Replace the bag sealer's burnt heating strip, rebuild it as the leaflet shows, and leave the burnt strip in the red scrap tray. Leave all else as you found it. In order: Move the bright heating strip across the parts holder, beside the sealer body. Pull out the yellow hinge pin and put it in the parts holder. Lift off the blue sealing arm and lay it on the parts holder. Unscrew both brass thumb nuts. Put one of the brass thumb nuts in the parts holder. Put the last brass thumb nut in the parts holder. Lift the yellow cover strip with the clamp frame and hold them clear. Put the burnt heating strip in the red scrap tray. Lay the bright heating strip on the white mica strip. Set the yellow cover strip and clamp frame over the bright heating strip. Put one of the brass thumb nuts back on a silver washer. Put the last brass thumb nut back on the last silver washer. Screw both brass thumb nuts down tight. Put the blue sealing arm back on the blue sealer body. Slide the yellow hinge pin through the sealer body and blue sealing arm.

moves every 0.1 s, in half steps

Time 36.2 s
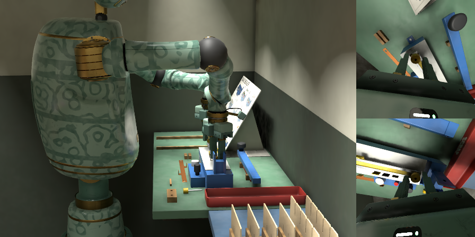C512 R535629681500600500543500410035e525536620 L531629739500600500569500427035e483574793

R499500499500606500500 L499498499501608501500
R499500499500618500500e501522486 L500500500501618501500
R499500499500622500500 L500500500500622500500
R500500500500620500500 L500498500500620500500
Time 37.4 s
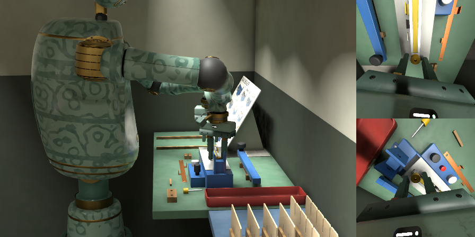C512 R535629681500600501419499559035e524550613 L532629739500600500405500530035e480581790

R499498501499620499500 L500500500500620500500
R500498500500620500500e493534493 L499500499500620500500
R499500499499622501500 L499500499500622500500
R499500499499620501500 L500498500500620500500e495514491
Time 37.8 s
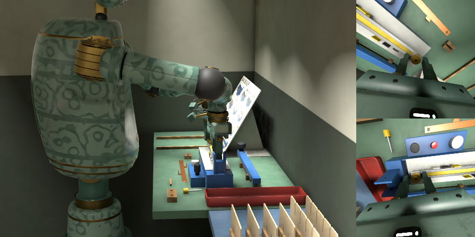C512 R535629681500600500496500600035e523556611 L532629739500600500465500594035e479583789

R500500500499618499500 L499500501500618500500
R499500501499618499500 L497500500500618500500
R499500501500620500500 L499498499500620500500e496514490
R499500499500620500500 L500498500500620500500
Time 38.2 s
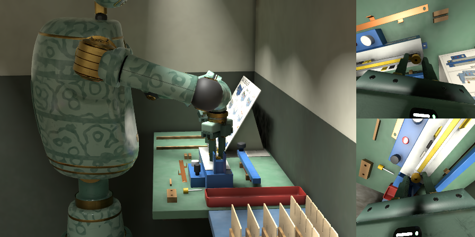C512 R535629681500600501575500566035e521563610 L532629739500600500551500586035e478586787

R499500499499616501500 L500500500500618500500
R500500500499596501500 L500500500500596500500e495514488
R500500500499568499481 L499500499500568500481
R499498501499538499500 L500500500500538500500
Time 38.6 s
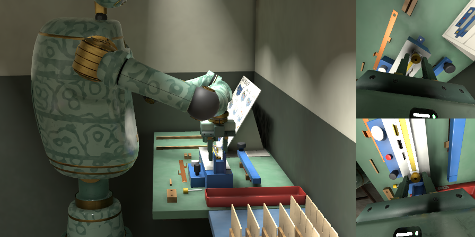C512 R535629681500600500600500500033e519569610 L532629739500600500595500532023e477589785

hold
hold
L497500500500500500493
L497500500500500500504
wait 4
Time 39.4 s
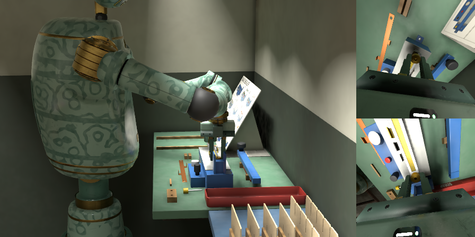C512 R535629681500600500600500495024e519569610 L532629739500600500597500526022e477589785

R499500501500474500500 L497500500500474500500
R499498501500444500500 L497500500500444500500
R499498501503414500500 L497500500500414500500
R497498500503392500500 L497500500500392500500e504490507
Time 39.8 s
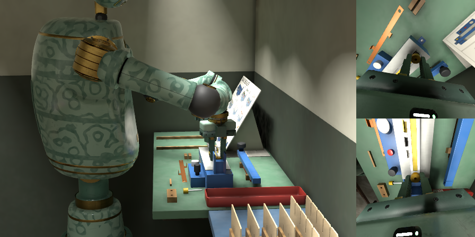C512 R535629681500600500595500532024e520566610 L532629739500600500580500560022e478587786

R497498500500382500500 L497500500500382500500
R497498500500380500500 L497500500501378499500
R497498500501380499500 L496498498501376499500e505488509
R497498500501380499500 L496498498500378500500
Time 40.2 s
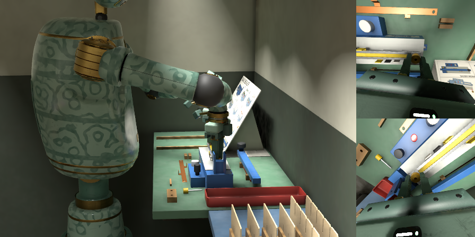C512 R535629681500600500536500593024e523559611 L532629739500600500505500600022e479585788

R497498500500378500500 L496498498500378500500
R497498500500378500500 L496498498500378500500e505488506
R496498498503380500500 L496498498500378500500
R496498498503380500500 L497498497500378500500
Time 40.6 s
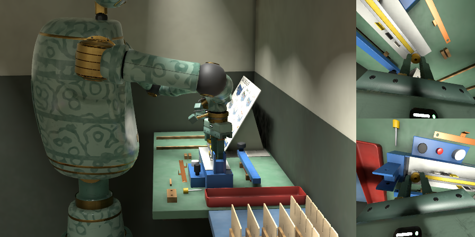C512 R535629681500600500448500586024e524552613 L532629740500600500425500566022e480582789

R496498498500380500500 L497498497499378499500
R496498498500378500500 L497498497499378499500e501492504
R496498498500380500500 L497498497499378499500
R497498497500382500500 L497498497499378499500
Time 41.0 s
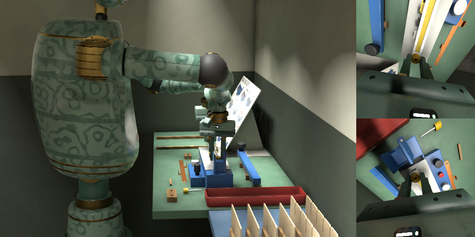C512 R535629681500600500401500513024e525546615 L532629740500600500402500482022e481580791

R497498497500380500500 L497498497499378499500
R497498497500378500500 L499498496500378500500e504494502
R497498497500382500500 L499498496500382500500
R497498497500380500500 L499498496499380499500
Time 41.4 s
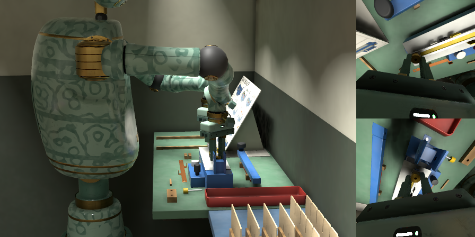C512 R535629681500600500421500439024e525541617 L531629740499600500443500418022e481578792

R499498499500380500500e500488506 L500498497500380497500
R499498499500380500500 L499498499501380499500
R499498499500382500500 L499498499500380500500
R499498499500384500500 L499498499499384499500e503494503
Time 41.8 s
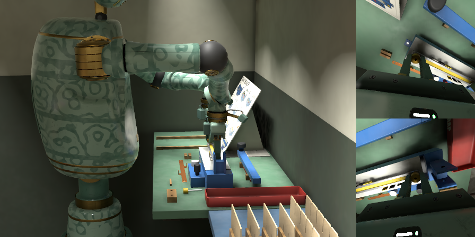C512 R534629681500600500509500400024e525538619 L531629739500600500539500408022e482575793

R499498499500404500500 L499498499499404499500
R499498499500430500511 L499498499500430500513
R499498499501462501500 L499498499500462500500
hold
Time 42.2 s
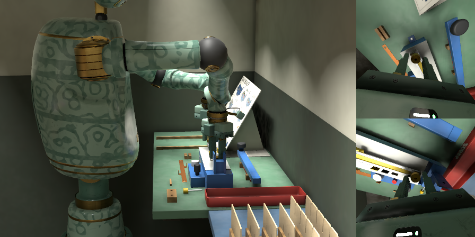C512 R534629681500600500559500419035e525536620 L531629739499600500581501441035e483574793

hold
hold
hold
R500498500499526499500 L500500500500526500500
R500498500499554499500 L500500500500554500500
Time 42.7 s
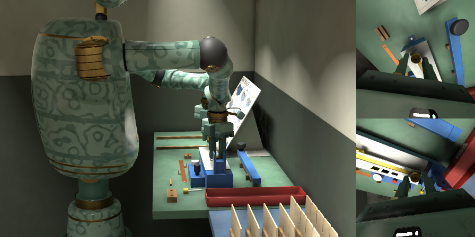C512 R535629681500600500553500415035e525536620 L531629739500600500577500436035e483574793

R497500500500584500500 L500498500500584500500
R497500500500608500500 L499498501500608500500e495512497
R500500500500618500500 L499500499500618500500
R500500500500620500500 L499500499500620500500
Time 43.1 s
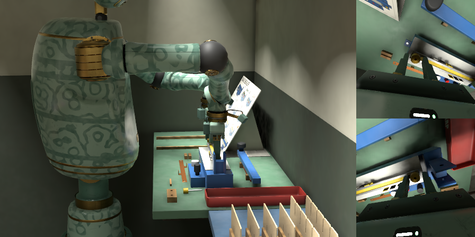C512 R534629681500600500482500402035e525539618 L531629739500600500513500401035e482576792

R500498500500620500500 L500498500500620500500
R500498500499620499500 L500498500501620501500e495512494
R499500499499620499500 L500500500501620501500
R499500499500618500500 L499500501500618500500
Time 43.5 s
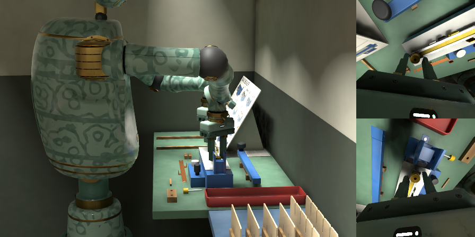C512 R535629681500600500412500452035e525543616 L531629739500600500431500427035e481578791

R500500500500620500500 L500500500500620500500
R500500500499620499500 L500500500500620500500e495514494
R497500500499622499500 L499500499500622500500
R499498501500618500500e496532487 L499498499500618500500
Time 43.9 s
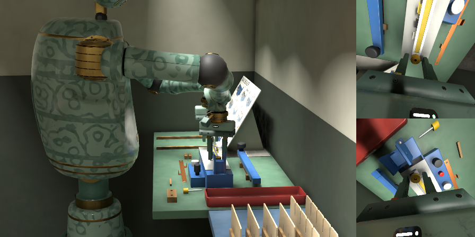C512 R535629681500600500408500539035e525547614 L532629739500600500400500509035e480580790

R500500500500620500500 L500498500500620500500
R500500500500622500500 L500500500500622500500e493514493
R500498500499620499500 L500500500500620500500
R497500500499620499500 L497500500500620500500
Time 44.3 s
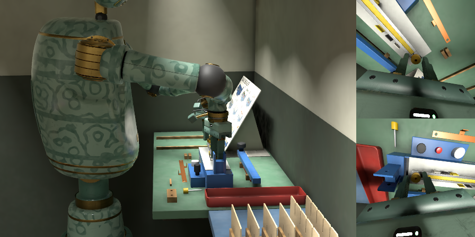C512 R535628681500600500473500596035e524554612 L532629739500600500444500583035e480583789

R497500500500620500500 L499498501500622500500e495514491
R500500500500620500500 L500498500500622500500
R501500499499620501500 L499500499500620500500
R500500500497620500500 L499500499500620500500e495516491
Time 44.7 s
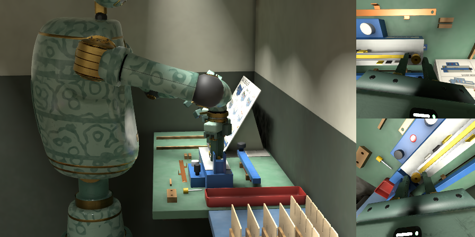C512 R535629681500600500558500581035e522561611 L532629739500600500531500595035e479585787

R497500500499620499500 L500500500500620500500
R497500500500614500500 L500500500500614500500
R500500500500596500500 L500500500500596500500e495512491
R500500500500570500481 L499500499500570500481
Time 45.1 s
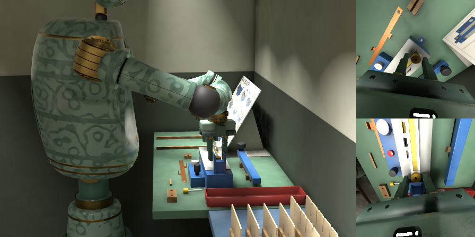C512 R535629681500600500599500512035e520568610 L532629739500600500591500542035e478588785

R499500501500538500500 L500498500500538500500
hold
L497498500500502500500
R499500499500500500500
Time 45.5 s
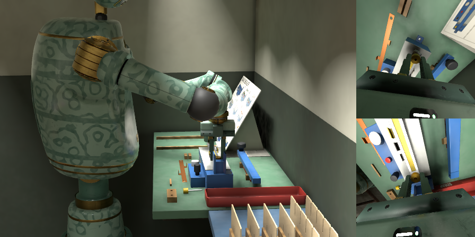C512 R535629681500600501600500495023e519569610 L532629739500600500597500526023e477589785

L499498499500500500492
hold
R499500501500500500504
hold
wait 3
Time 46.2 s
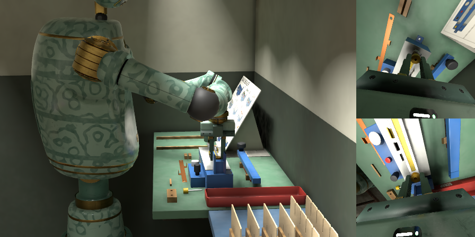C512 R535629681500600500600500494023e519569610 L532629739500600500597500526023e477589785

R497500500500474500500 L497498500500474500500
R497500500500444500500 L497498500500444500500
R497500500500414500500 L497498500500414500500e503492506
R497500500500392500500 L497498500500390500500
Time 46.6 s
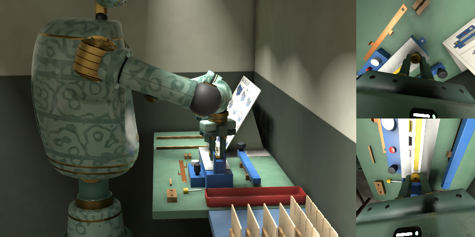C512 R535629681500600500591500541023e520566610 L532629739500600500574500567023e478588786

R497500500500382500500 L497498500500380500500
R497500500500378500500 L497498500500378500500e505488509
R497500500500380500500 L496498498500378500500
R497498500500380500500 L496498498501378499500
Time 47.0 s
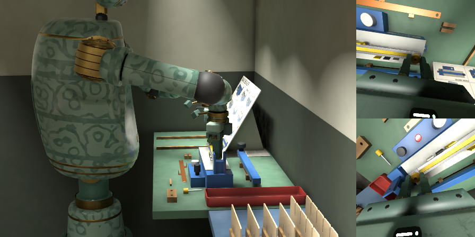C512 R535629681500600500525500597023e523558611 L532629739500600500494500600023e479585788

R497498500500380500500 L496498498500378500500
R496498498503378500500 L496498498500378500500e504490504
R496498498501378501500 L496498498500378500500
R496498498500380500500 L497498497500378500500
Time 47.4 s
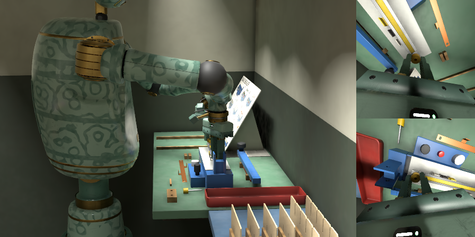C512 R535629681500600500439500579023e524551613 L532629740500600500418500557023e480582790

R496498498500380500500 L497498497499378499500
R497498497500380500500 L497498497499380499500e503492506
R497498497501380501500 L497498497499378499500
R497498497501382501500 L497498497500380500500
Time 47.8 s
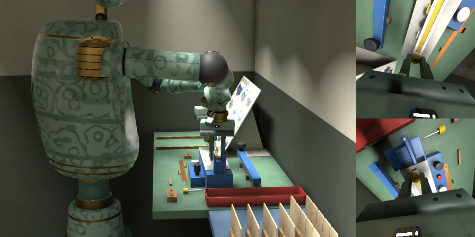C512 R535629681500600501400500502023e525546615 L532629740500600500404500471023e481580791

R497498497500382500500 L497498497500380500500
R497498497500380500500 L497498497499378499500e501492504
R497498497500380500500 L497498497499380499500
R497498497500380500500 L497498497499380499500
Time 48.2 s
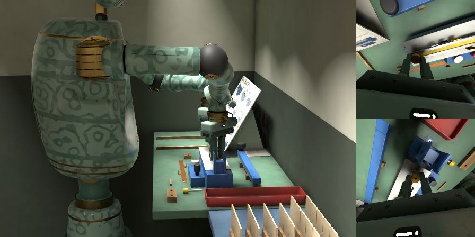C512 R535628681500600501436501423023e525541617 L531629739500600500463500407023e482577792

R499498499500378500500 L499498499500378500500
R499498499500380500500 L499498499500380500500e503492503
R499498499500380500500 L499498499499380499500
R499498499500386500500 L499498499500386500500
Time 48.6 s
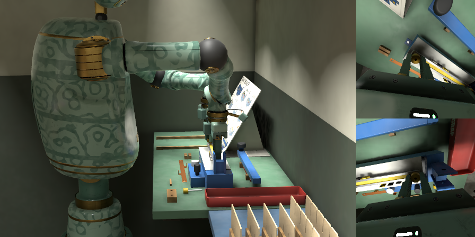C512 R534628681500600500520500402023e525537619 L531629739500600500549500413023e482575793

R499498499500404500500 L499498499500404500500
R499498499500430500513 L499498499499430499512
R499498499500462500500 L499498499500462500500
hold
